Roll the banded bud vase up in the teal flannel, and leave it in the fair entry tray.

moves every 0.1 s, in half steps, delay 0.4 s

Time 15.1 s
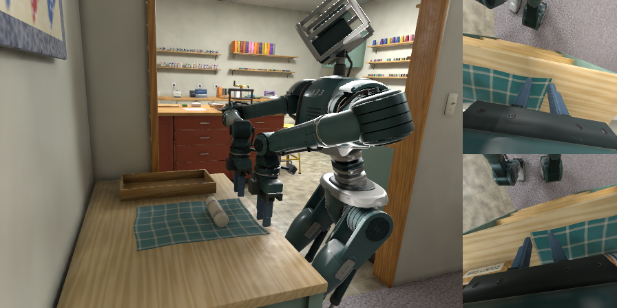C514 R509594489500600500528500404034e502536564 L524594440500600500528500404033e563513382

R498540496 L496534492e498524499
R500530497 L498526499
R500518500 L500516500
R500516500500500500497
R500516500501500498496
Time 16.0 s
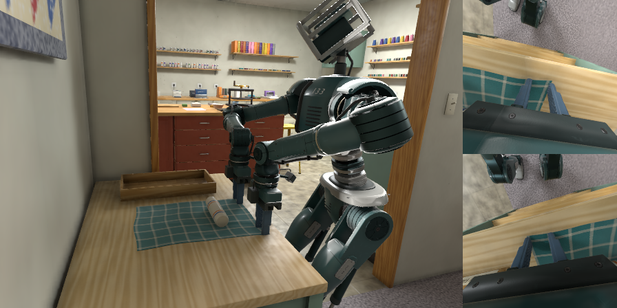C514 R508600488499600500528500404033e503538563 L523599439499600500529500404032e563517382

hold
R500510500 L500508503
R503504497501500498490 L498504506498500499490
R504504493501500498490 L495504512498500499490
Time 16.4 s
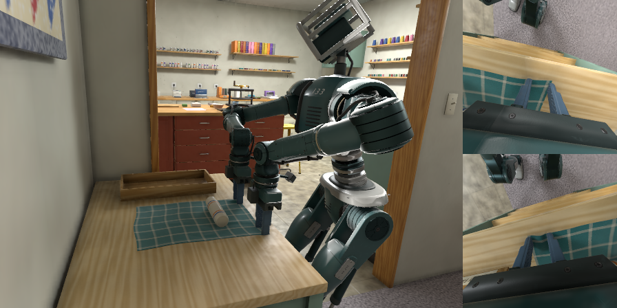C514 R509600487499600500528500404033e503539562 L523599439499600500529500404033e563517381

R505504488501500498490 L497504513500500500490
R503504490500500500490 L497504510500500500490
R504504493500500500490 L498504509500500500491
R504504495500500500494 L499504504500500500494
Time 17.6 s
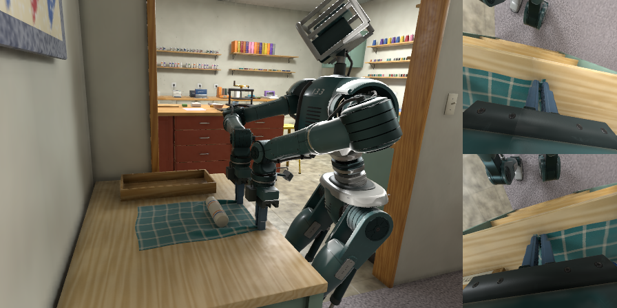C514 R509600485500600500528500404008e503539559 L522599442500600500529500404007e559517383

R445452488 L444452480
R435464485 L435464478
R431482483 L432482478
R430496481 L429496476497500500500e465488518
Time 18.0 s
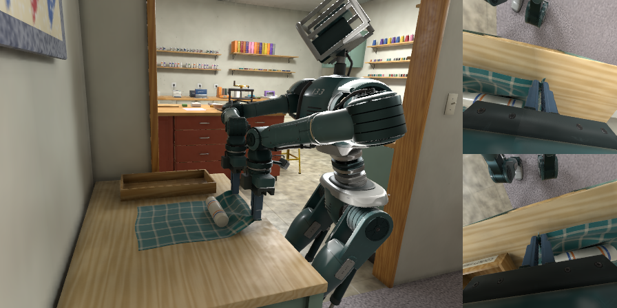C514 R504589484500600500528500404008e502534559 L517589440500600500528500404007e561514382

R430506481 L432508475
R433514484 L434514477
R439522486499500504500 L442520479499500504500
R445526488499500507500 L447524480496500507500
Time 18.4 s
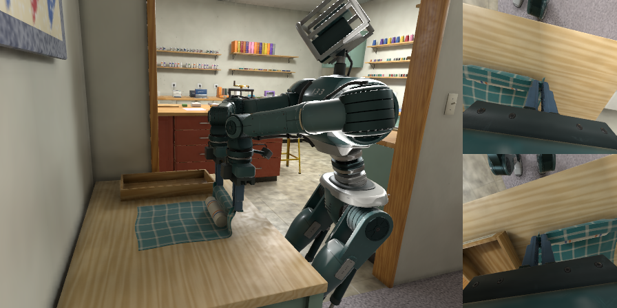C514 R490583480500600500528500404008e502528555 L503582436500600501528501404007e557511384

R451530491498500509500 L453528482495500509500
R454530493498500509500 L460530483496500507500
R463530495498500509500 L467530483498500506500
R470528496499502507500 L473528486496498505500
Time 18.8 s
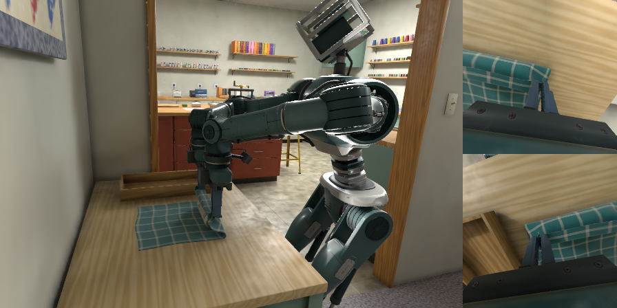C514 R477586476499600499529500404008e504528548 L490585432499600500528501404008e550511388

R474528500501502506500 L479526488496498505500
R477526502 L483526489
R485518506502500504500 L492518488499500502500
R491508508503500503516 L499508489499500502517
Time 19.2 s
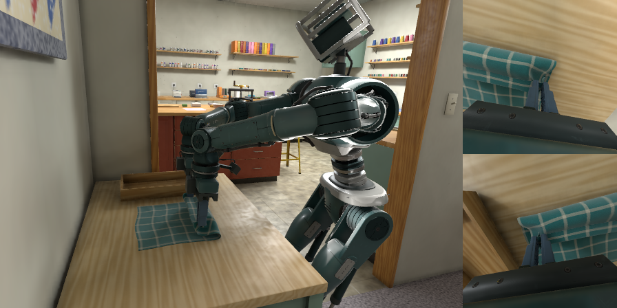C514 R468591473494600497529499404008e505530542 L481591429494600499528501404008e545513391

R495504512 L505502488
R498502509 L505502491
R499502507 L502502494
R498494506 L502494494
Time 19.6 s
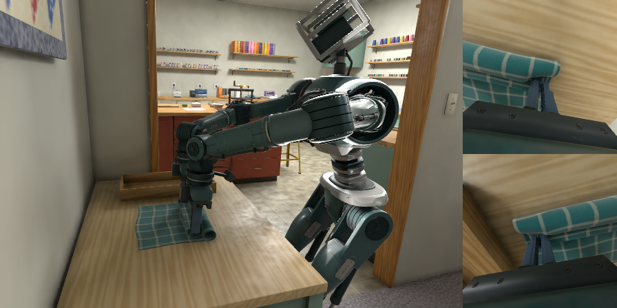C514 R465595473492600496529499404009e507532539 L478594428492600499528501404008e543516392

R493462505 L498464496
R494430508 L495434506498500499540e502470501
R511428534 L510444539501500496500e494468508
R531444567500500497500 L529470572502500491500
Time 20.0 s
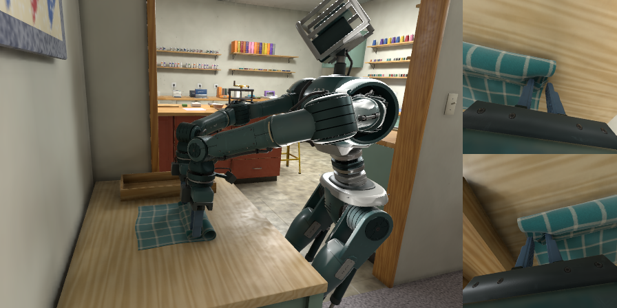C514 R464595475492600498529500404024e507532540 L478595426491600498528500404025e544516391

R543454590501500496500 L542492594502500488500
R551458596502500494500 L544502601503500490500
R559462592504500493500e497496608 L548516599504500493500
R566466587502500491500e502498595 L545524591
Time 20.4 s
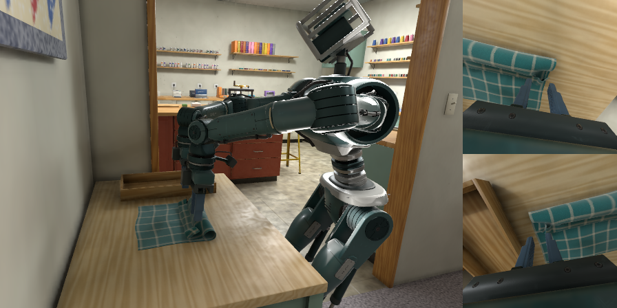C514 R465583480492600498529500404024e504526546 L480584431493600498528500404038e545511392

R574470584502500491500 L527518556
R576472575504500493500 L509506520
R551482545
R519496515
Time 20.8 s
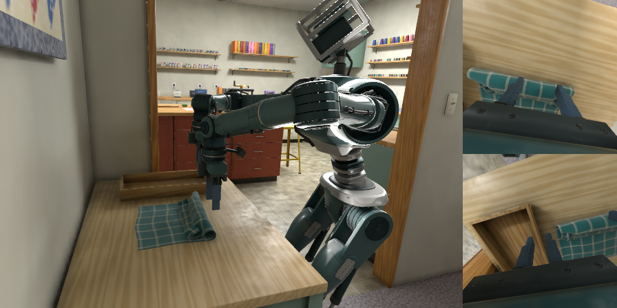C514 R477574500495600499529500404024e500523570 L490586452500600500528500404065e538510397

R503502503
hold
R507500504500500497540 L498504499
R536490522500500500540 L489532494
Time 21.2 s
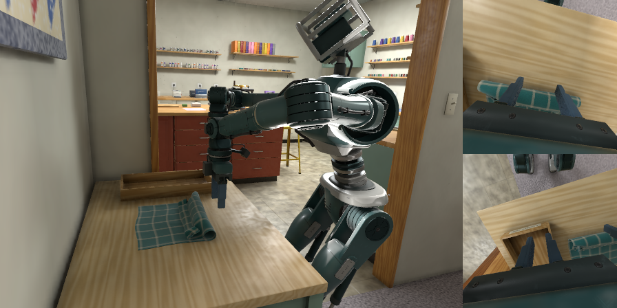C514 R489569512499600500529500404024e502522586 L492587457500600500528500404065e535511399

R569482541500500500540 L478558489
R586478553500500500540 L470552489e485518516
R589476555500500500540e521490556 L468530492e485512516
R589476555500500500540 L468500492e488504511
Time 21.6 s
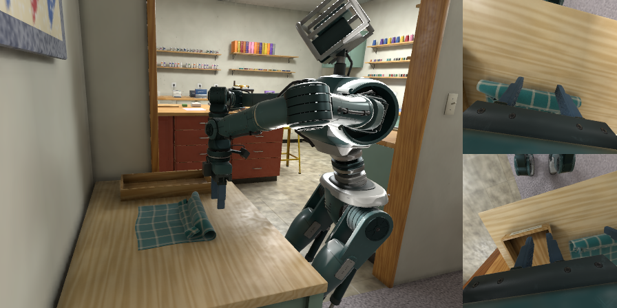C514 R490569513500600500528500404030e502522587 L491588456500600500528500404065e535511399

R583476550500500500540 L471480492e495490506
R554490532501500498539 L472476490
R520496511 L468476489
R502498501 L463478488
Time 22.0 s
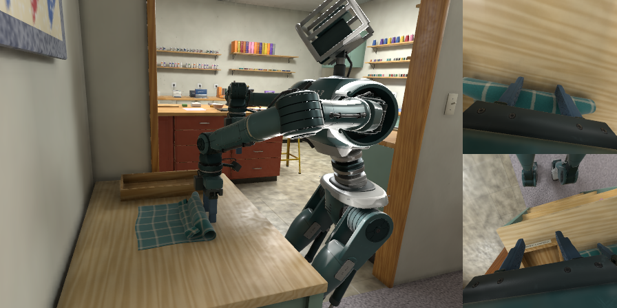C514 R508564524499600500529500404066e506521598 L485597454500600500528500404065e532515402

L465484489
L464488491
R500500500 L462492490
L462496487
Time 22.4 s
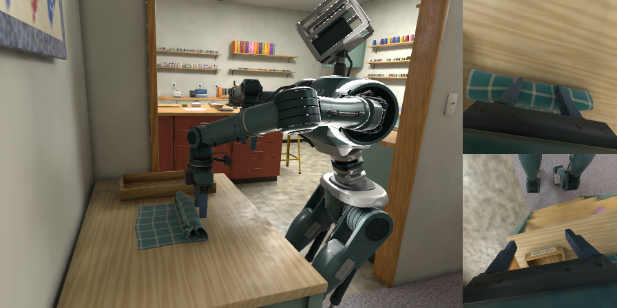C514 R518562530499600500528500404102e509519604 L478592452500600500528500404065e531514403

L462498487
L460500488
L460502488
L462506487
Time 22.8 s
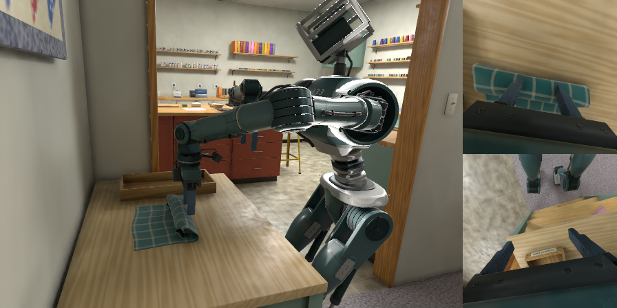C514 R518562530500600500528500404110e509519604 L470589450500600500528500404065e529514406

L462508487498500499500
L463512488
L468510489
L485492493
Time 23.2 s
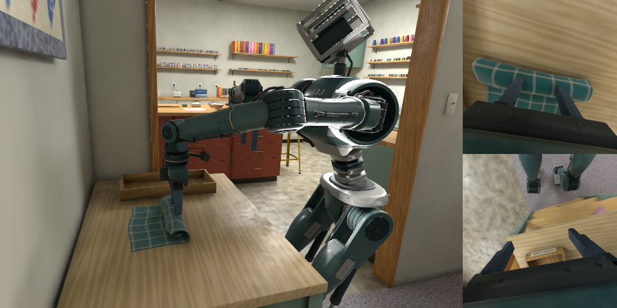C514 R518562530500600500528500404110e509519604 L462588447500600501528501404065e526515410

L507474501
L540472512
L566486520
L578508522e529482459
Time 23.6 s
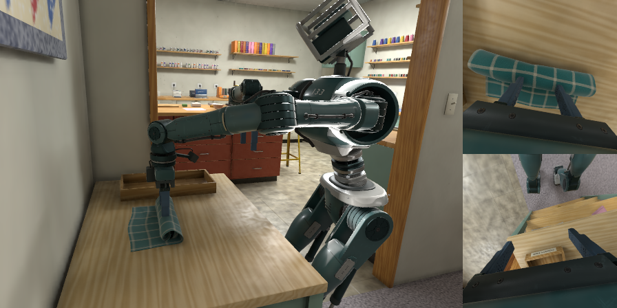C514 R518562530500600500528500404110e509519604 L454588445500600501528501404065e522517416

L572520523
L545516514
L518506507
hold
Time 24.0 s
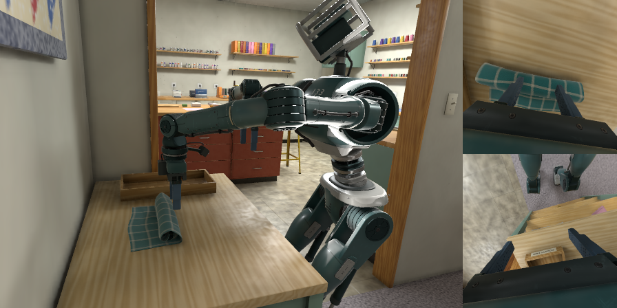C514 R518562530500600500528500404110e509519604 L464585448500600500528500404065e526514411

hold
L490532497
L479560494
L474556491500500500500
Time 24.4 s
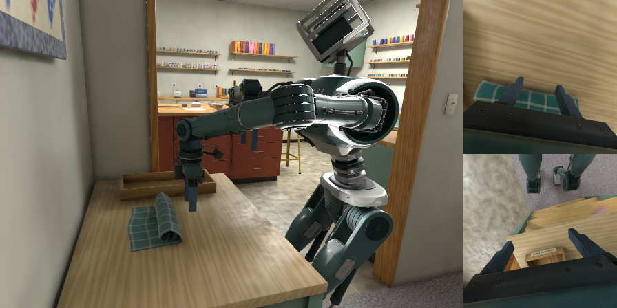C514 R518562530500600500528500404110e509519604 L472587450500600500528500404065e529512406

L471528492
L471498492
L472480493
L468474492498500506500
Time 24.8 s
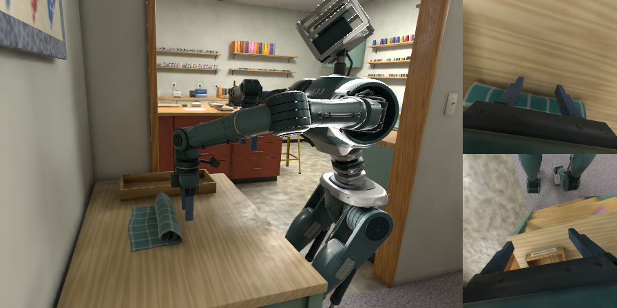C514 R518562530500600500528500404110e509519604 L469595450501600500528500404065e528516408

L466476491495500512500
L465480489496500515500
L465484489497500513500
L462488490497500513500
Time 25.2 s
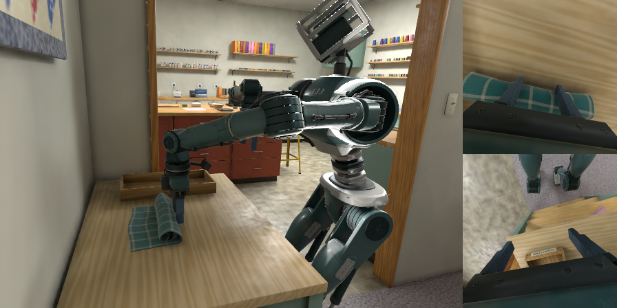C514 R518562530500600500528500404110e509519604 L463594448500600500528500404065e525518411

L462490490495500512500
L462494487496500507500
L462498487499500504500
L460500488
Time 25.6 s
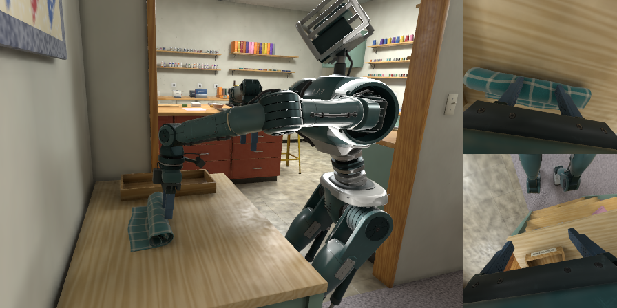C514 R518562530500600500528500404110e509519604 L456590446490599497529500404065e525516412

L460502488
L460504488497500503500
L462504487496500507500
L462508487496500507500
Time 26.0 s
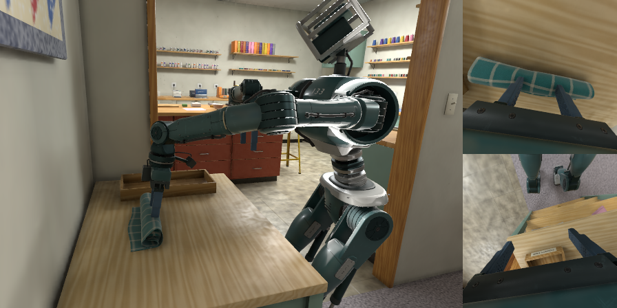C514 R518562530500600500528500404110e509519604 L447589443485599496528500404065e523517415

L465512489496500507500
L479514494
hold
hold
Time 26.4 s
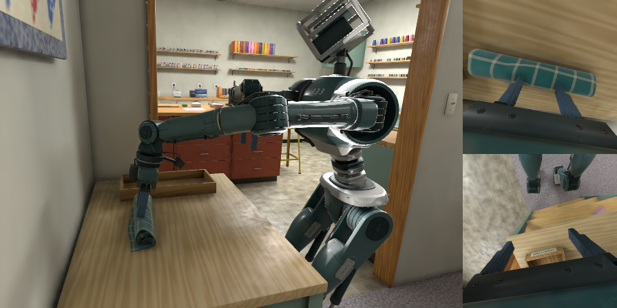C514 R518562530500600500528500404110e509519604 L439588441481598495528500404065e519519421

L503510500
L503506500
L503486500
L504466501501496498521
L506466502509476495500
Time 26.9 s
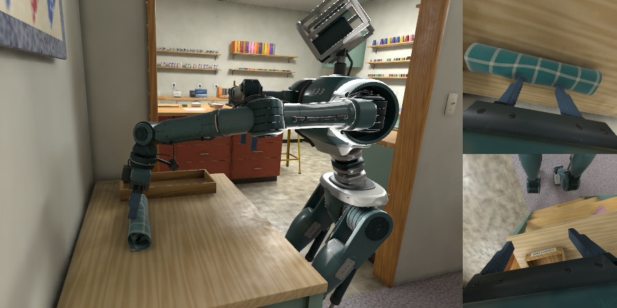C514 R518562530500600500528500404110e509519604 L434588439478597494529501404065e518521425

L510484503519456492500
L509498505523446491500
L510502503524444489500
L511502506524442489500
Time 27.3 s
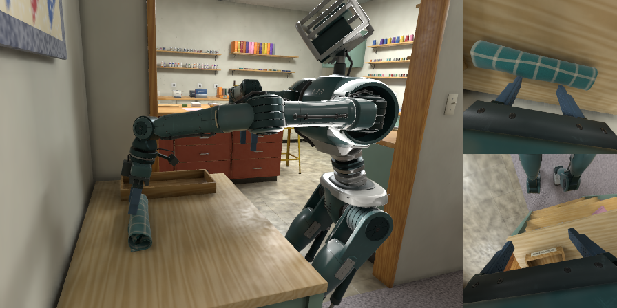C514 R518562530500600500528500404110e509519604 L435584440479598495532502405075e518519424

L509502505526442490500
L509502505526442490500
L509500505526442490500
L507500504523444491500
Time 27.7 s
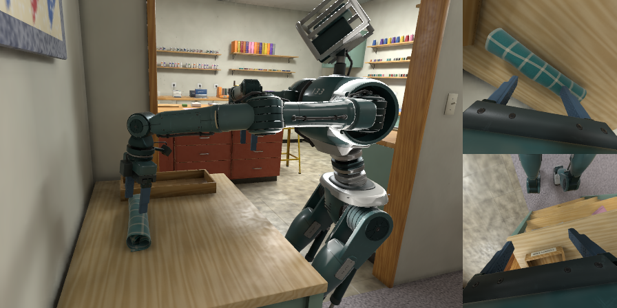C514 R518562530500600500528500404110e509519604 L437583440487599505566513426086e518519425

L507500504523444491500e512500476
L506500505526444490500e514502473
L505500504526442490500e517504470
L506500505526444490500
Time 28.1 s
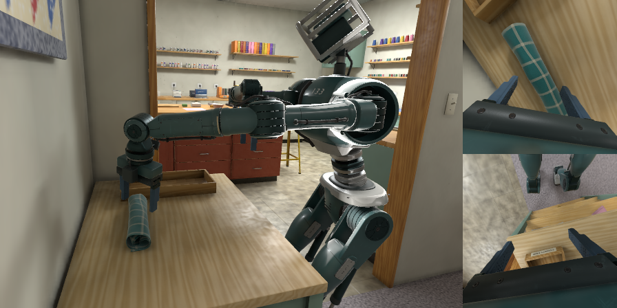C514 R518562530500600500528500404110e509519604 L439583441489598519592517464086e519521423

L505500504523448491500
L503500503514466496500
hold
hold
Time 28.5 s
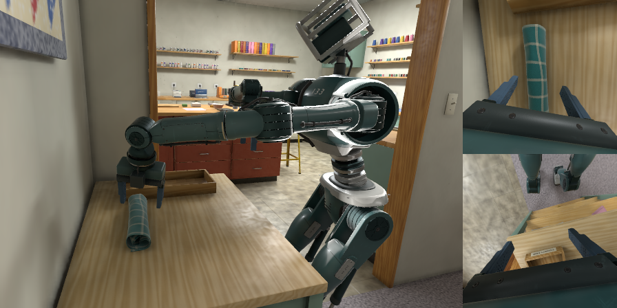C514 R518562530500600500528500404110e509519604 L440583442486594532599512508086e521522418

hold
L490510497501490498489
L482524493501482496500
L487546497501486496500
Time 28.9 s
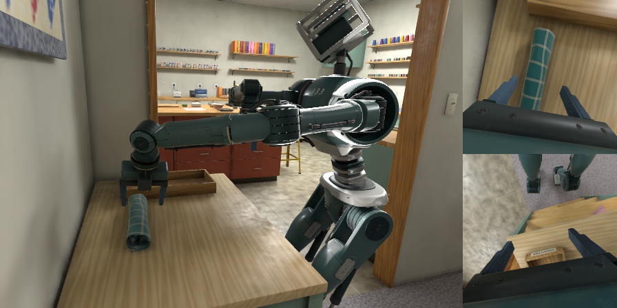C514 R518562530500600500528500404110e509519604 L441583443482591537595507529086e524522413

L496562499
L500556500
L500538500
L500518500
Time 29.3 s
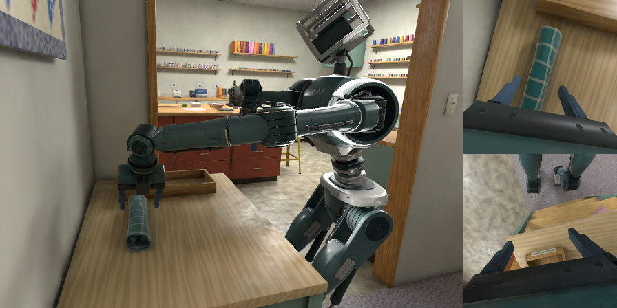C514 R518562530500600500528500404110e509519604 L438586442481591536593505536075e523524415

hold
hold
L500500500500500500460
L500500500500500500460
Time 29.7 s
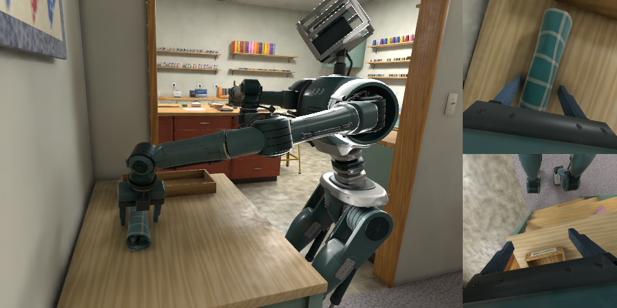C514 R518562530500600500528500404110e509519604 L438596442481591536593505537075e522530418

L500500500500500500460
L500500500500500500460
L500500500500500500460
L500500500500500500490
L500500500500500500490
